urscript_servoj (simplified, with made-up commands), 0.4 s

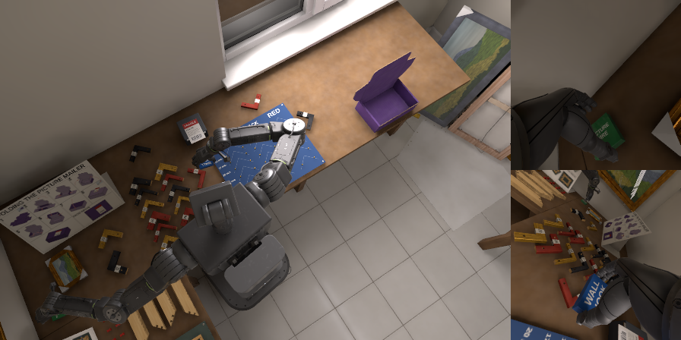R joints 41 59 -59 126 70 -56 -12, 392 -127 925, 0 0 -100, 35 94 0, 60, tips 13 3 105, 18 76 106, 4 76 105, -11 76 102, -22 70 93. L joints 3 52 19 47 23 -49 42, 336 763 800, 0 0 -100, -26 -97 0, 74, tips 13 4 105, 18 -83 105, 3 -82 105, -10 -83 102, -23 -83 88. Torso joints 768. Base. Camera -174 51 2444, 25 -20 -95, -64 -76 -1
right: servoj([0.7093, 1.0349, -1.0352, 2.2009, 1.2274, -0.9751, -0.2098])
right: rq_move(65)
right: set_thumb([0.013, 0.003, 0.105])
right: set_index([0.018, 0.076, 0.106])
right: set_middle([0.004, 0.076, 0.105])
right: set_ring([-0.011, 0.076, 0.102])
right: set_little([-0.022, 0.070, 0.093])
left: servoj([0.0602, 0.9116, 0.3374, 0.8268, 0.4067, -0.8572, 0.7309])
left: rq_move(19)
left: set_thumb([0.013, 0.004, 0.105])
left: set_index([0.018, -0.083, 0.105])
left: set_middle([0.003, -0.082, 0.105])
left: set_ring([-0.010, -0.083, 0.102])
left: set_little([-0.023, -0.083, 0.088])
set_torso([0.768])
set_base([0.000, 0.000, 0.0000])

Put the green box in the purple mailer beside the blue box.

right: rq_move(112)
right: set_thumb([0.013, 0.023, 0.104])
right: set_index([0.018, 0.066, 0.106])
right: set_middle([0.003, 0.069, 0.105])
right: set_ring([-0.010, 0.073, 0.102])
right: set_little([-0.023, 0.072, 0.092])
left: servoj([0.0939, 0.8847, 0.3164, 0.7471, 0.3780, -0.7946, 0.7393])
left: rq_move(20)
set_base([0.000, 0.000, 0.0002])
